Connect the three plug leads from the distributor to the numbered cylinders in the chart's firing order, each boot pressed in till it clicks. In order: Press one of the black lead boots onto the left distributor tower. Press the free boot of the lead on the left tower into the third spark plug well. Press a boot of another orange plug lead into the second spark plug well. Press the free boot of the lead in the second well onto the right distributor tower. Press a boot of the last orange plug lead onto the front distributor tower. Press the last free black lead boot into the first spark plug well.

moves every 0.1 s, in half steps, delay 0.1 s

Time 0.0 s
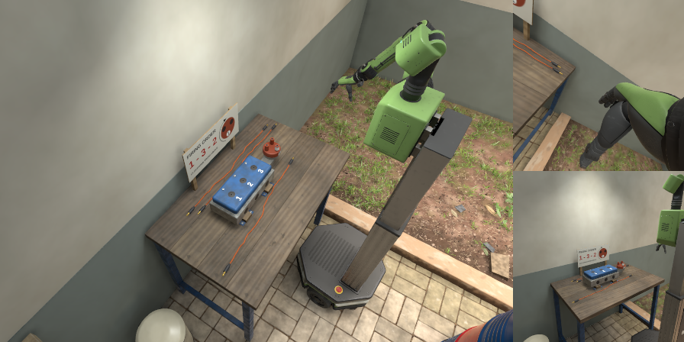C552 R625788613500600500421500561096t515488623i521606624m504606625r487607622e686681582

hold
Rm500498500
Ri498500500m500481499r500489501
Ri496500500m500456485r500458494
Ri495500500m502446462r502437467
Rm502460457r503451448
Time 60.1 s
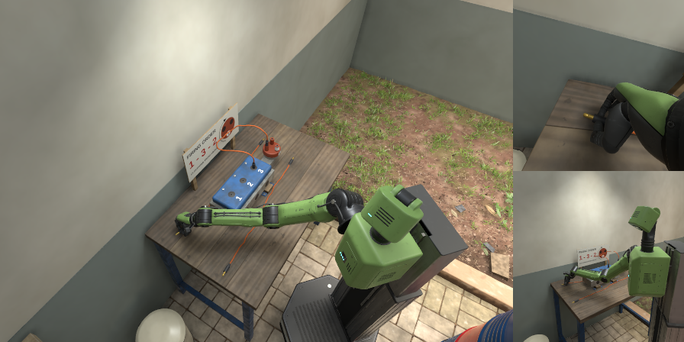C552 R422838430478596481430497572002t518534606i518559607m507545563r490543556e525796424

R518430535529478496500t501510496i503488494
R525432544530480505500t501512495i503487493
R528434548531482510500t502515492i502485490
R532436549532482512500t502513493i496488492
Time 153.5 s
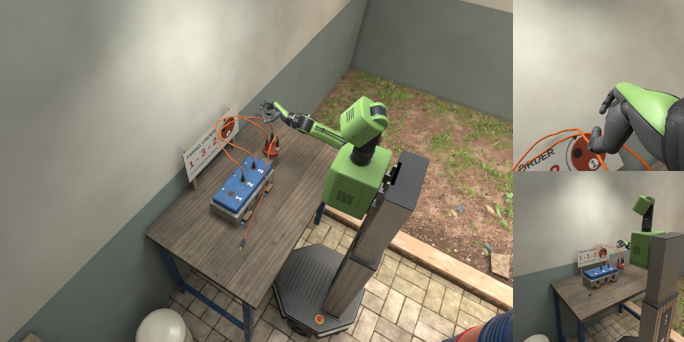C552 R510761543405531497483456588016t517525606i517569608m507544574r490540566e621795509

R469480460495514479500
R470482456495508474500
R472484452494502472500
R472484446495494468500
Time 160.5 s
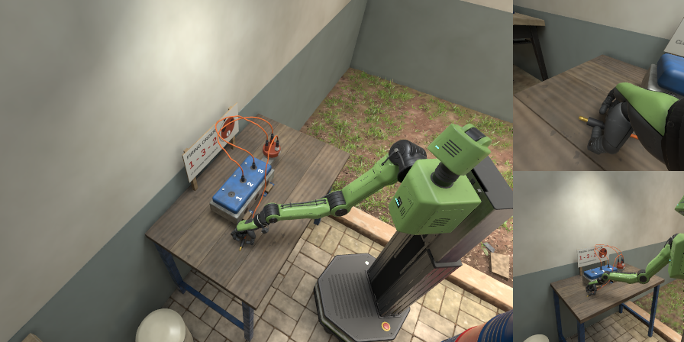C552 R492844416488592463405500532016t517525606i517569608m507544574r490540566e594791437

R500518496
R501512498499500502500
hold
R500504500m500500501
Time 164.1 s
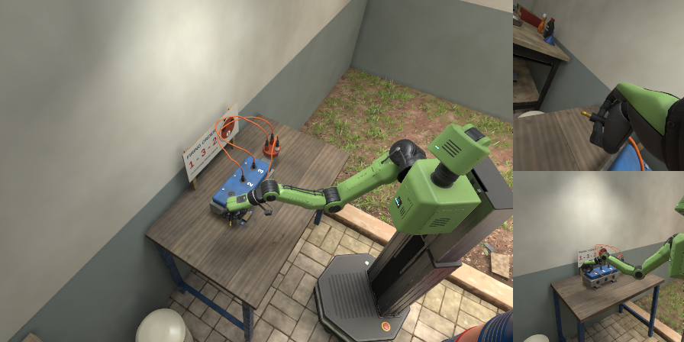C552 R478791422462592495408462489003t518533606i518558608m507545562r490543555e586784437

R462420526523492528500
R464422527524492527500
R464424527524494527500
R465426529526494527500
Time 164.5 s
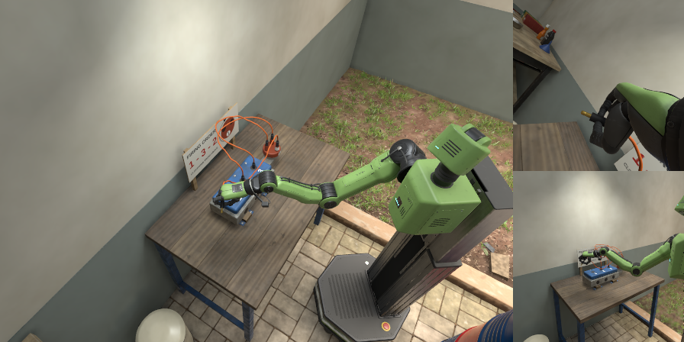C552 R470774428445583507418448476003t518533606i518558608m507545562r490543555e581779439

R466428532526496527500
R470436531527496525500
R475442531529498524500
R480452535531498521500
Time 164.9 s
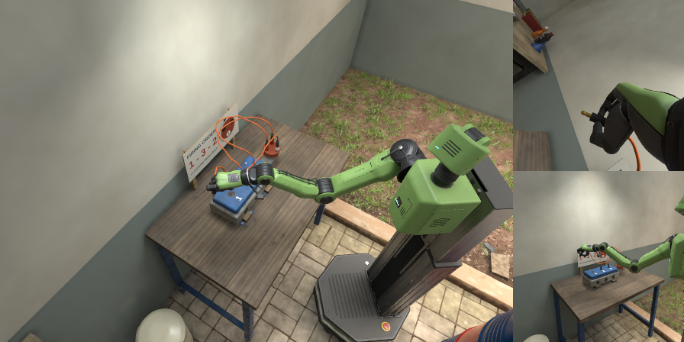C552 R463760435430569521429440462003t518533606i518558608m507545562r490543555e577774442

R485464537531500519500
R496490537533500513500
R504514538536500508500
R512534539537500504500
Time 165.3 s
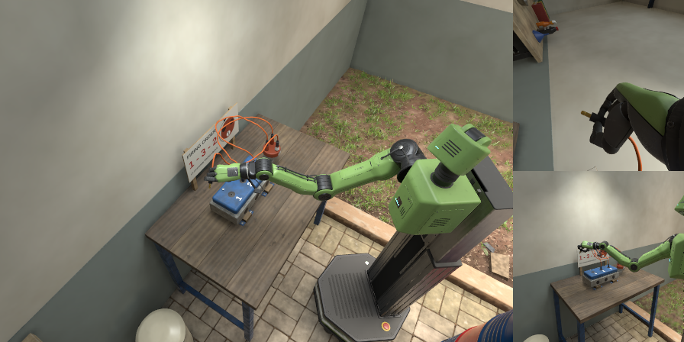C552 R461756444424555536435445448003t518533606i518558608m507545562r490543555e578775446

R519546540536500501500
R525558540537500498500
R527562541536500495500
R530568540537500493500
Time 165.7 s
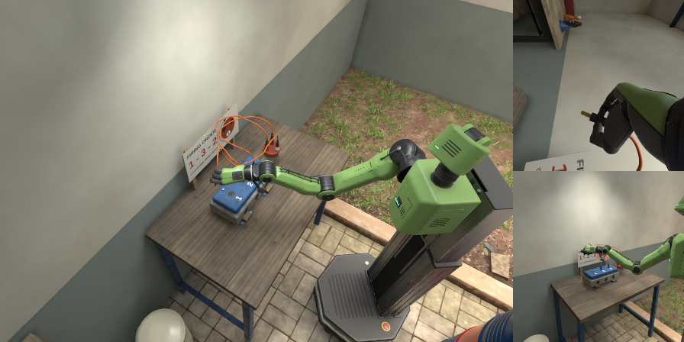C552 R466767452425544550434462435003t518533606i518558608m507545562r490543555e584783450

R532572538536500491500
R535578537536498491500
R533582537534498490500
R530586533530498490500
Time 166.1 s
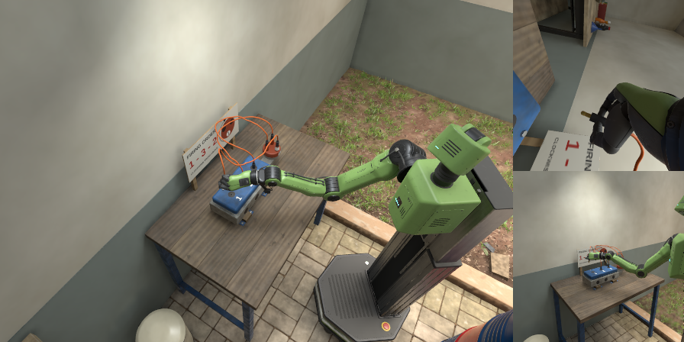C552 R473783460427535559434485427003t518533606i518558608m507545562r490543555e593790455

R526586527524498492500
R516578515515498495500
R506562507
R500536500
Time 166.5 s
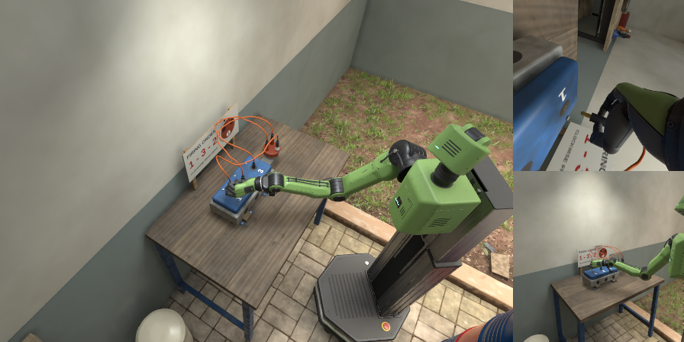C552 R477799464427530561435496424003t518533606i518558608m507545562r490543555e599794456

R500512500500500500500
R501500498
hold
hold
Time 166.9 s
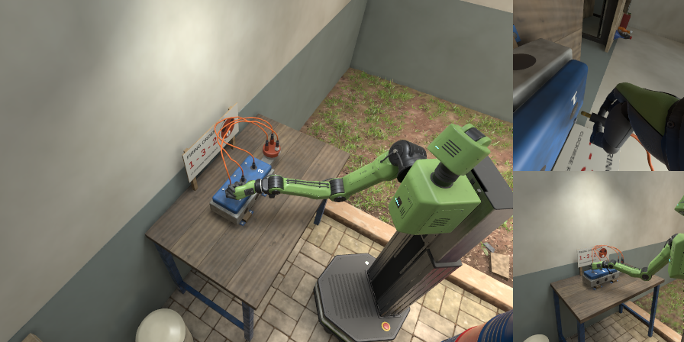C552 R477801464427530561435496424003t518533606i518558608m507545562r490543555e599794456

Rt500510495
hold
hold
hold
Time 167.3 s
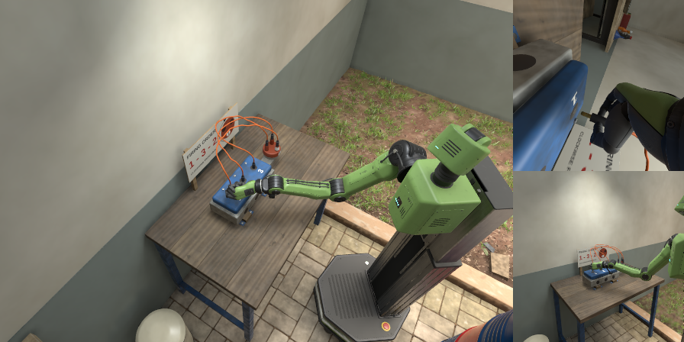C552 R477801464427531561435496424003t517533606i518558608m507545562r490543555e599794456

hold
hold
hold
hold
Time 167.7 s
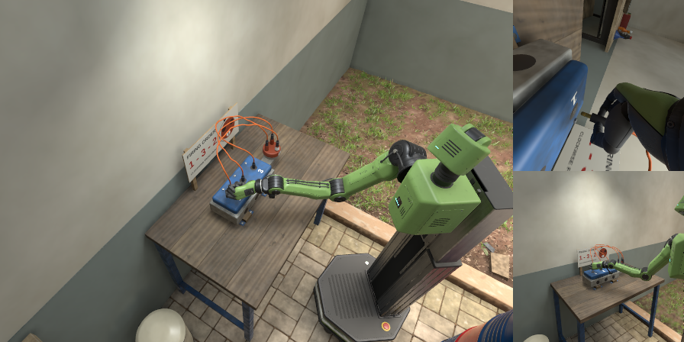C552 R477801464427531561435496424003t517533606i518558608m507545562r490543555e599794456

hold
R500500500
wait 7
R500506500500500496500
R501514498500500494500
R501516498500500496500
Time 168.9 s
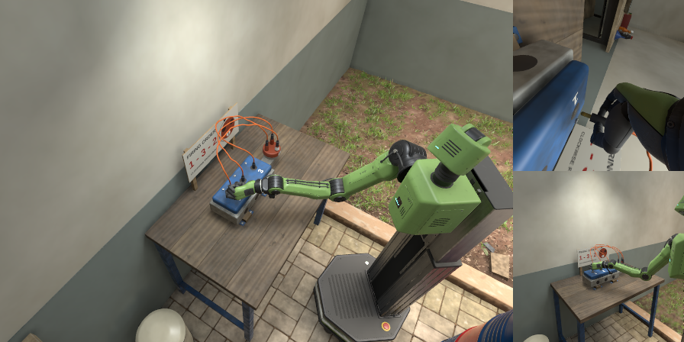C552 R477802464428532562434498425003t517533606i518558608m507545562r490543555e599794456

R500516500
R500516500
R502518501
R501518498
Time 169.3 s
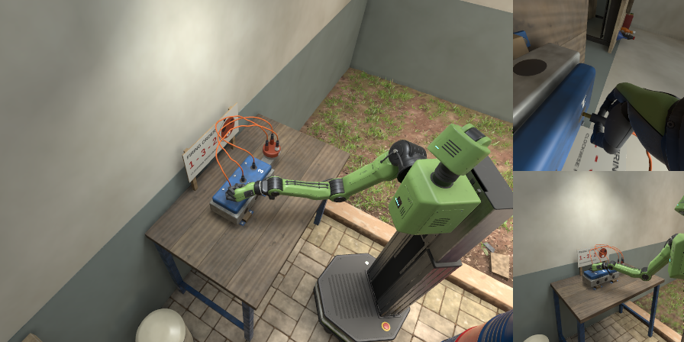C552 R477806464428533561434498425003t517533606i518558608m507545562r490543555e599794456

R500520500
R499522502501500498500t502512493i503485491
R500526504t503514491i504483489
R500522506t503517490i504481487
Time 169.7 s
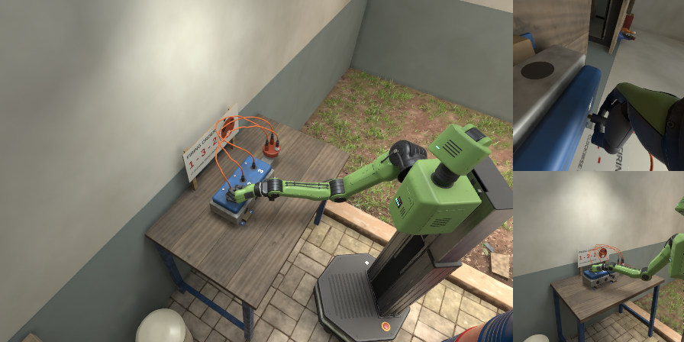C552 R477808464428532561435497424002t516534606i518558608m507545562r490543555e599794456

R500526506t504519489i505479486
R500526504t504520488i505477484
R503526503t504521487i505477483
R505526504
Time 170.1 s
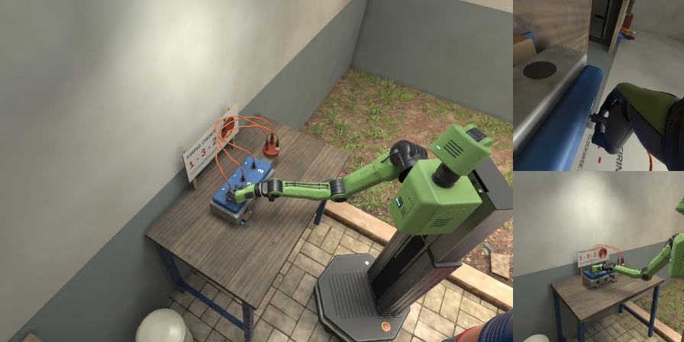C552 R477808464428532561435497424002t515535605i518558608m507545562r490543555e599794456

R507526505
hold
R505524504
hold
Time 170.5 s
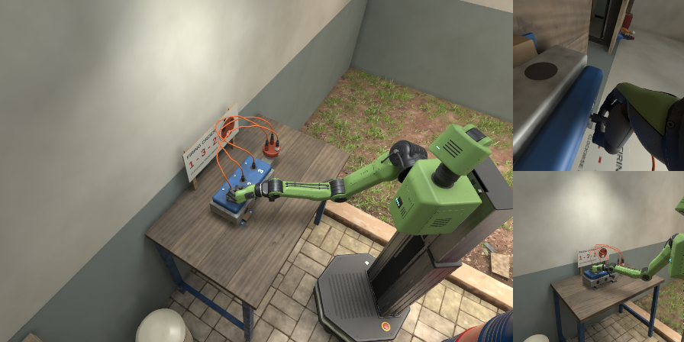C552 R477809464428532561435496424001t515535605i518558608m507545562r490543555e599795456

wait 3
R504526506
R505526509
hold
hold
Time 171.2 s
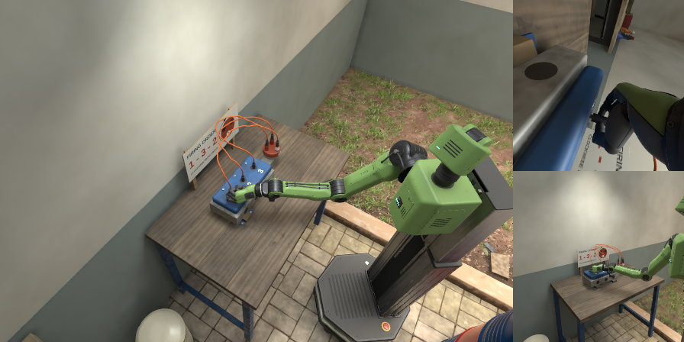C552 R477809465428532561435496424001t515535605i518558608m507545562r490543555e599795456

hold
R503526508
hold
R505526509
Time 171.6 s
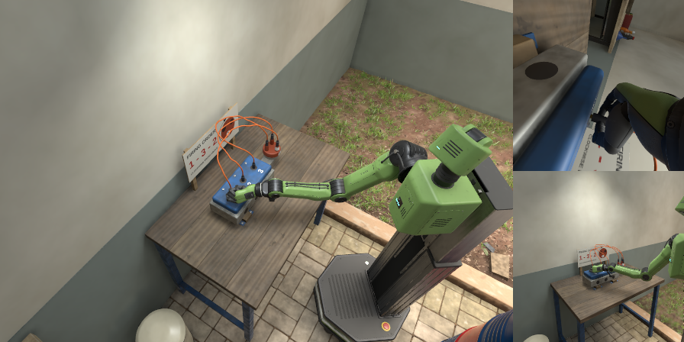C552 R477809465428532561434497425001t516535605i518558608m507545562r490543555e599795456

hold
hold
R501512503501500498500
R500504500500500500500t505520488
R500500500
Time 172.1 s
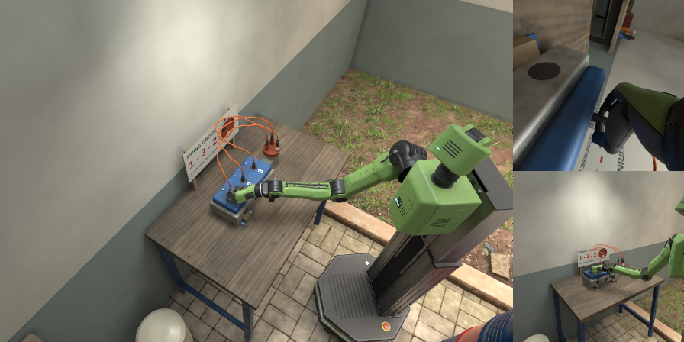C552 R477809465428532561434496425001t516535605i519558608m507545562r490543555e599795456

R500496500
hold
hold
R500498500t502516492i503481488
